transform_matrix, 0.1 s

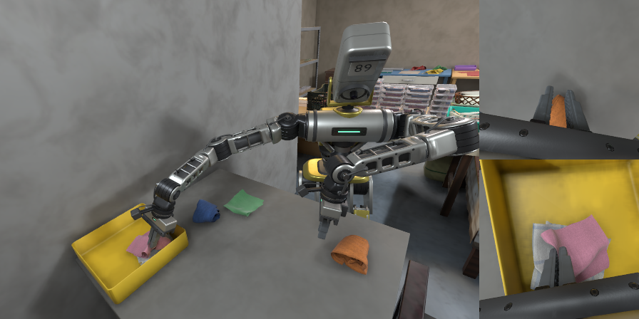R 498 -651 52, 24 -38 -89, -42 -87 26, 3. L 432 -104 112, 7 -14 -99, -99 10 -8, 20. Base. Camera 982 -187 637, -86 -23 -45, -22 97 -8
right matrix: 0.874 -0.420 0.244 0.498 -0.313 -0.871 -0.380 -0.651 0.372 0.256 -0.892 0.052; gripper: 0.003
left matrix: -0.107 -0.992 0.068 0.432 -0.985 0.097 -0.139 -0.104 0.132 -0.082 -0.988 0.112; gripper: 0.020
base: 0.000 0.000 0.000

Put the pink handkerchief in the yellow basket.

right matrix: 0.876 -0.424 0.228 0.502 -0.335 -0.877 -0.344 -0.644 0.346 0.226 -0.911 0.045
left matrix: -0.107 -0.992 0.068 0.432 -0.985 0.097 -0.140 -0.104 0.132 -0.082 -0.988 0.112
